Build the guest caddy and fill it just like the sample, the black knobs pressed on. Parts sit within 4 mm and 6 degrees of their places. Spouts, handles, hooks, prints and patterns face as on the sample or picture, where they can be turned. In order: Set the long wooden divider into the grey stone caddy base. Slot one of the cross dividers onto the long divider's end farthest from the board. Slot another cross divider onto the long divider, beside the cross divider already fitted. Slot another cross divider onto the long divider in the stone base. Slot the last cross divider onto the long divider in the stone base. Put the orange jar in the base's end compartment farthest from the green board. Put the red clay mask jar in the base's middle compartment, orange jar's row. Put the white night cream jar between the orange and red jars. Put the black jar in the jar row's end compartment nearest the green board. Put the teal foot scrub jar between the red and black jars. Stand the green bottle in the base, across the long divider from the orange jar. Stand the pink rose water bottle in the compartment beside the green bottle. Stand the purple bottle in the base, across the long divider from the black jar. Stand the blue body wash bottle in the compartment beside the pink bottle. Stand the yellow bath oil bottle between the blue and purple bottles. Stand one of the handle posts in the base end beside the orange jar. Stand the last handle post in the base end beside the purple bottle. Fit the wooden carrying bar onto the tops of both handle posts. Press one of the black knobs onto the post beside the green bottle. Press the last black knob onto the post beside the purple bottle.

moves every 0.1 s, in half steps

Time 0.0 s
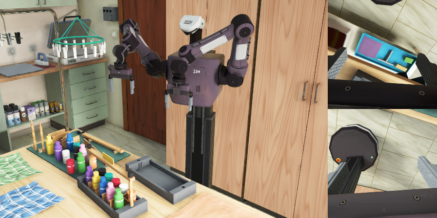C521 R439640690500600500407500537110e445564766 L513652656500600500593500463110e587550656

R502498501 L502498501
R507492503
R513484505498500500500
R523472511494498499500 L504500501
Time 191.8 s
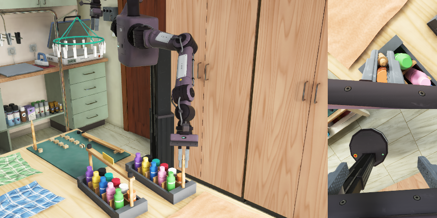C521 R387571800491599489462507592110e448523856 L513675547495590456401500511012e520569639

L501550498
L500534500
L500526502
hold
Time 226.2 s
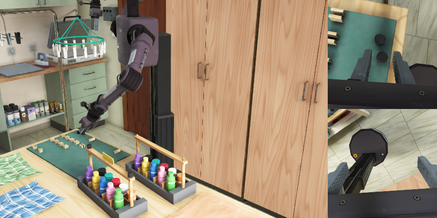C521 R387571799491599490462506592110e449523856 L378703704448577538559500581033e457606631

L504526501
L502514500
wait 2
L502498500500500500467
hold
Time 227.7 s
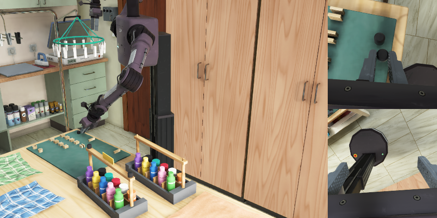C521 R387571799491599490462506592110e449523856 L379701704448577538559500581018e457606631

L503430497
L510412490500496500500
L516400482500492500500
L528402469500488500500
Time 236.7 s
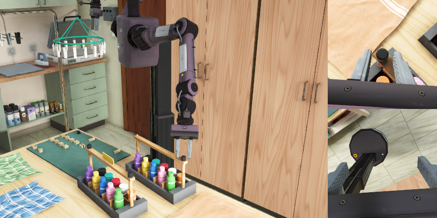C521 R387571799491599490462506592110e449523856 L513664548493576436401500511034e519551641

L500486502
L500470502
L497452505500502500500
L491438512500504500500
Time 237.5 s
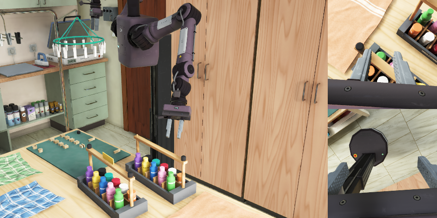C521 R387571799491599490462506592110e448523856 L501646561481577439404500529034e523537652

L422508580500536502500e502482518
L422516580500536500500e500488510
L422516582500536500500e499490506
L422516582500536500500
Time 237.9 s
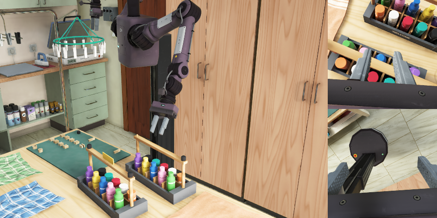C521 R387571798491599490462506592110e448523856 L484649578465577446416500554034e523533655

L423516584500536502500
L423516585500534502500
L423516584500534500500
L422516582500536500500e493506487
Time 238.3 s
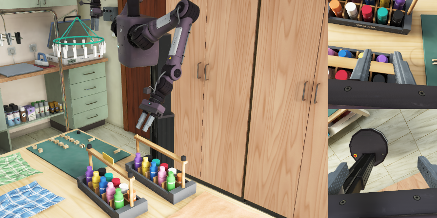C521 R387571799491599490462506592110e448523856 L467653597452577457433500574034e521532654

L424516581500536500500e494510485
L425516583500534500500e491512479
L425516585500534500500e488514474
L425518585500536502500e485520471
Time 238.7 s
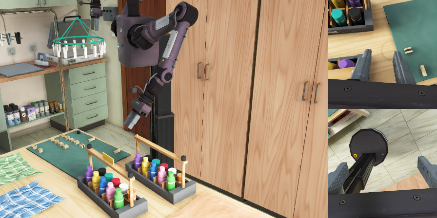C521 R387571799491599490462506592110e448523856 L450657615443577471455501589034e519535649

L425516585502536501500e485524469
L427516585502534500500e484528467
L427516583500534500500e481532463
L427516585500536500500e477538462
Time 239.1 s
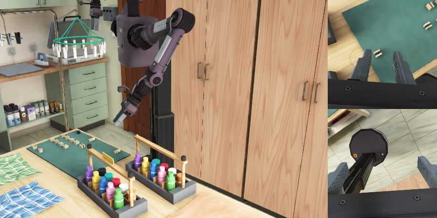C521 R387571799491599490462506592110e448523856 L434661633437577488481500598034e516541642

L429516584500536500500e474542461
L429516584500534500500e472550459
L429516584500534500500
L429516584500534500500
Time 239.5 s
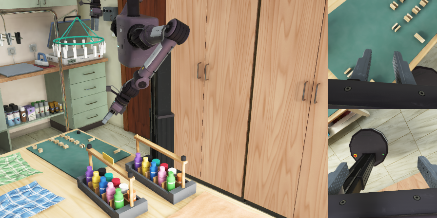C521 R387571799491599490462506592110e448523856 L416666654436577507511500599034e507555630

L429516584500534500500
L431516584500536500500
L432516586500536500500
L431514584500534500500
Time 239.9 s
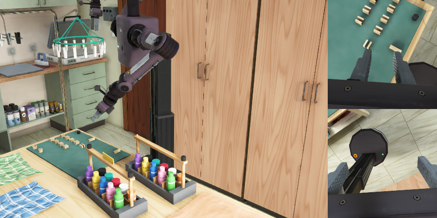C521 R387571799491599490462506592110e448523856 L402669670440577522534500594034e497567625

L433514583500534500500
L433516583500536500500
L433516583500534500500
L435518583500534500500e402562500
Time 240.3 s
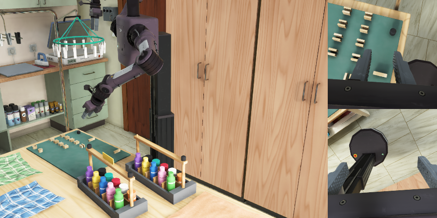C521 R387571799491599490462506592110e448523856 L386673688447577537557500582034e480584622

L436526580500534500500
L439536576500532500500
L450556567500528500500
L459572555500522500500
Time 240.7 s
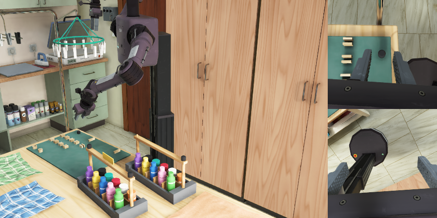C521 R387571799491599490462506592110e449523856 L374684704458577548575500566034e458596626

L477574534500514500500
L490568517500508500500
L497552505
L502534501
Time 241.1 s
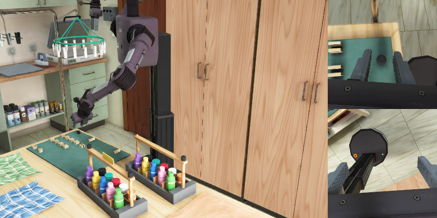C521 R387571799491599490462506592110e449523856 L371697707461577550578499562034e450605632

L504516499
hold
hold
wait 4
L504500499
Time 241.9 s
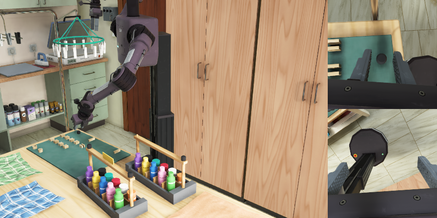C521 R387571799491599490462506592110e449523856 L371698707460577550578500562034e449606633

hold
hold
L502498500
L502500500
L500514500
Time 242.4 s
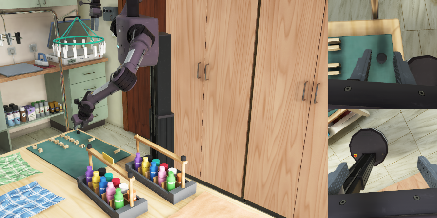C521 R387571799491599490462506592110e449523856 L371699707460577550578500562034e450606633

L500528500
L502530501
L500522502
L502512500
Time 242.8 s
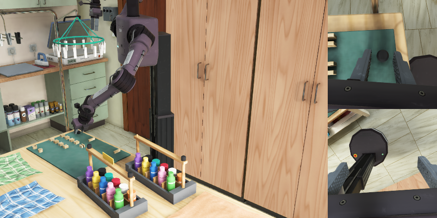C521 R387571799491599490462506592110e449523856 L371705707460577550578500562034e448609635

hold
hold
L502498500500500502466
hold
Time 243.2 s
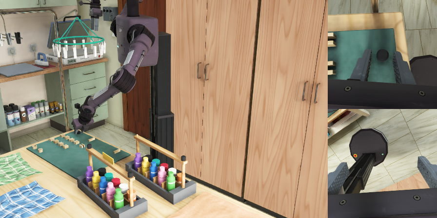C521 R387571799491599490462506592110e449523856 L371705707460577550578500562034e449609635

hold
hold
hold
hold
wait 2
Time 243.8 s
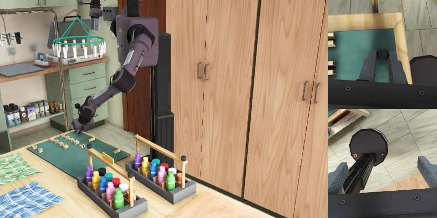C521 R387571799491599490462506592110e449523856 L371705707460577550578500562018e449609635

L500486500
L504472499
L515462486500496500500
L530458470500490500500
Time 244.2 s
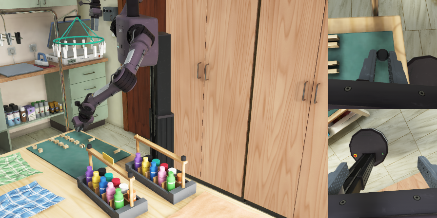C521 R387571799491599490462506592110e449523856 L372700706459577550577500563018e451606632

L546456450500486500500
L561458437500482500500
L567462427500478500500
L569466427500478500500
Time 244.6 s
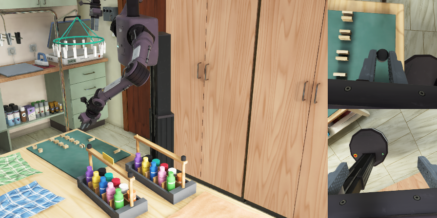C521 R387571799491599490462506592110e449523856 L384691693453577543568500573018e468596625

L567466427500478500500
L567466427500478500500
L569466427500478500500
L570466428500478500500
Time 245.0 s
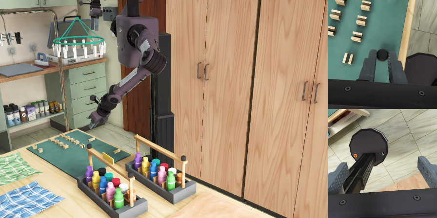C521 R387571799491599490462506592110e449523856 L399683676446577535554500584018e486581622

L570466428500478500500
L569466427500478500500
L569466427500478500500
L570466428500478502500e554430531
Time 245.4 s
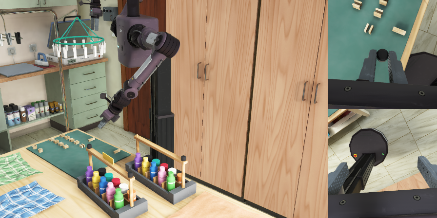C521 R387571799491599490462506592110e448523856 L414676659442577525539500592018e500563626

L569466427500478502500
L569464427500478500500
L571466426500478498500
L569466427500478500500
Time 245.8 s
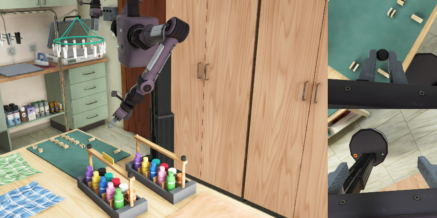C521 R387571799491599490462506592110e448523856 L429668643438577515523500597018e510548634

L569466427500478500500
L571466426500478500500
L571466426500478500500e524462542
L571466426500478500500e524470540
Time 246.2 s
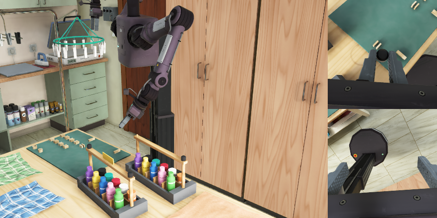C521 R387571799491599490462506592110e448523856 L445661626436577504506500600018e515538643

L571468426498478500500e520476534
L568474429498478500500
L559486437500480500500
L549500448500484500500
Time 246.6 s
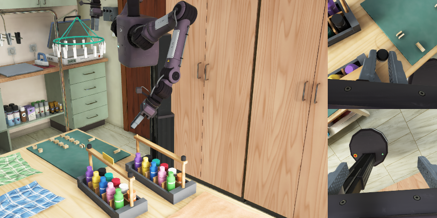C521 R387571799491599490462506592110e448523856 L460656610436577494490500599018e518534649

L532512468500490500500
L513520487
L503514497
hold
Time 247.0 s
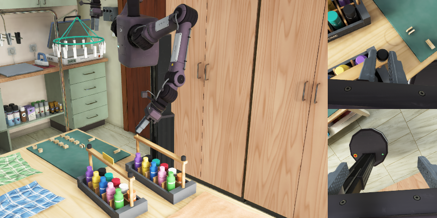C521 R387571798491599490462506592110e448523856 L464659605437577491486500599018e519537647

hold
L499498504
hold
hold
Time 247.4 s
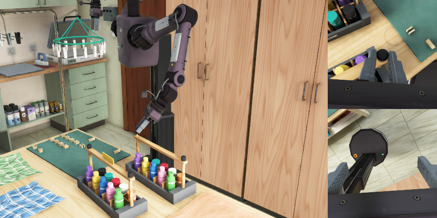C521 R387571799491599490462506592110e448523856 L464659605437577491486500599018e519537647

L499500502
L497498503500498500500
hold
hold
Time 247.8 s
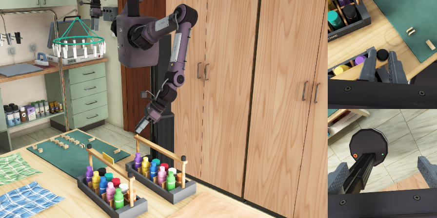C521 R387571798491599490462506592110e448523856 L464659605437577490485500599018e519537647

hold
L501506504498500500500
L501512504
L500512502
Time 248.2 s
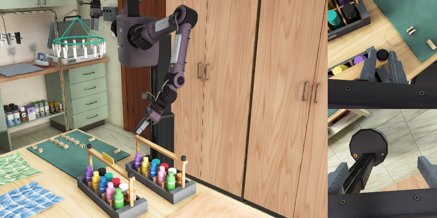C521 R387571799491599490462506592110e448523856 L464661606437577490485500599018e519538646

L502510501
L502510501
L500510502
L500504502
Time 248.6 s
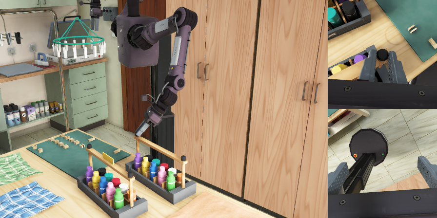C521 R387571799491599490462506592110e448523856 L464663605437577490485501599018e518540645

hold
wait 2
L500508502
L499516502
L499522504
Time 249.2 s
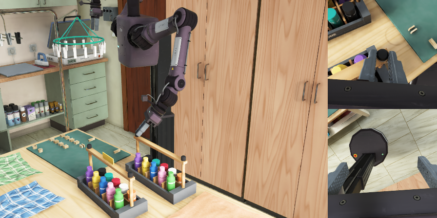C521 R387571799491599490462506592110e448523856 L464663605436576489485501599018e518541645

L500528502
L500532500501500498500
L502536501e500520490
hold
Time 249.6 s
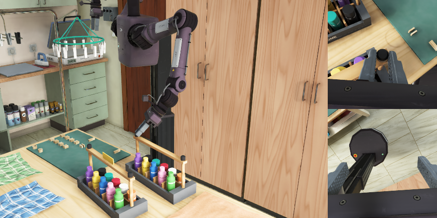C521 R387571800491599489462507592110e448523856 L463663606434574488485502599018e519543644

L504534499
L504520499
L504506501
L500496500
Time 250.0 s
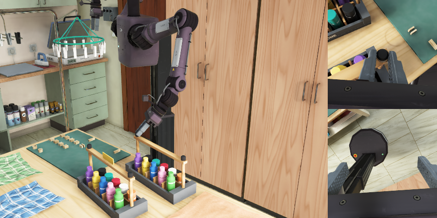C521 R387571799491599490462506592110e448523856 L464663606435575489485501599018e519542645

L500490500
L500490502
hold
hold
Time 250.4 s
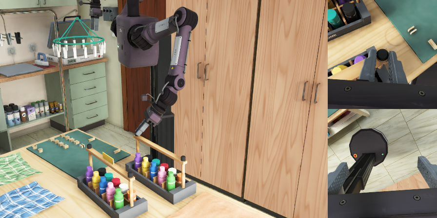C521 R387571798491599490462506592110e448523856 L464662605436576490485501599018e519540646

hold
hold
hold
L502504501
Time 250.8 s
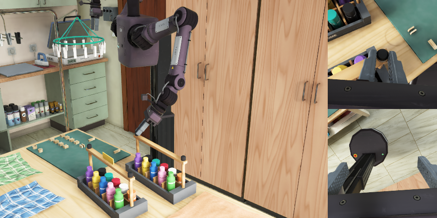C521 R387571799491599490462506592110e448523856 L464662605436576490485501599018e519540646

L505510503500500498516
hold
hold
hold
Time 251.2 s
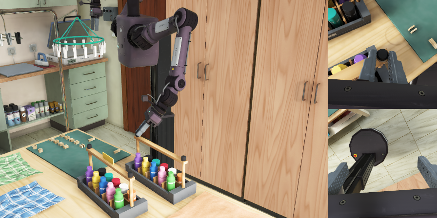C521 R387571799491599490462506592110e448523856 L464663605436576489485501599018e519541645

hold
hold
hold
hold
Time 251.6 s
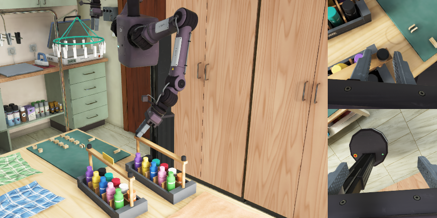C521 R387571798491599490462506592110e448523856 L464664605437577489485501599034e519541645

L499488502
L499478502500500500540
L501464504500500500540
L503452503500500500540
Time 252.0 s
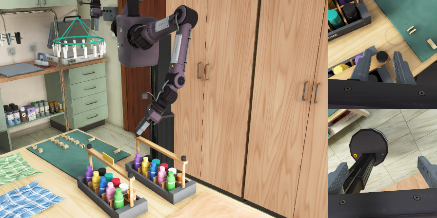C521 R387571798491599490462506592110e448523856 L464659605437577490485501599034e519537647

L510444506500500500540
L516440509500500500540e506460544
L523446511500500500536
L526456515
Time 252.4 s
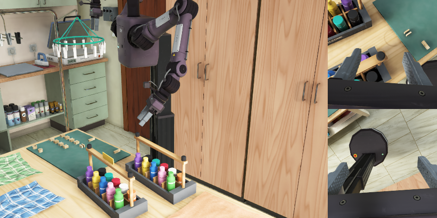C521 R387571799491599490462506592110e448523856 L468647607437577489484501599073e520528656

L523468511
L514478507
L507490504
hold
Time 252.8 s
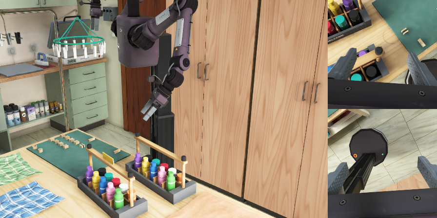C521 R387571799491599490462506592110e448523856 L471642608437577489485501599080e520524660

hold
hold
hold
hold
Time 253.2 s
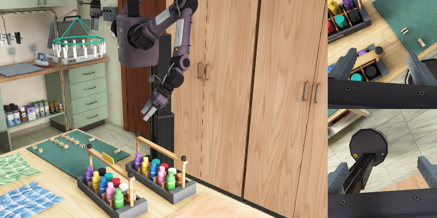C521 R387571799491599490462506592110e448523856 L471642608437577490485501599080e520524660

hold
hold
hold
hold
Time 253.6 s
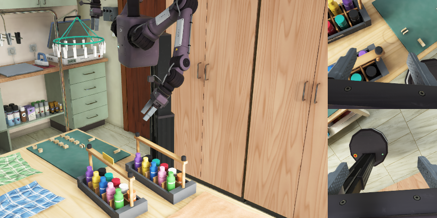C521 R387571799491599490462506592110e448523856 L471642608437577490485501599080e520524660

done
